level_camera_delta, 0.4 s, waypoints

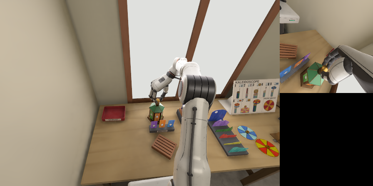R 137 605 643, -2 100 2, -95 -1 -33, 20, tips 22 45 176, 34 88 178, 9 85 177, -14 61 79, -31 60 72. Base. Camera 819, 0 64 77, 100 0 0

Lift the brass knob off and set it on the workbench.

R500486499498497499485t502520494i498488496m499492498r500500500l501500500 B500500500
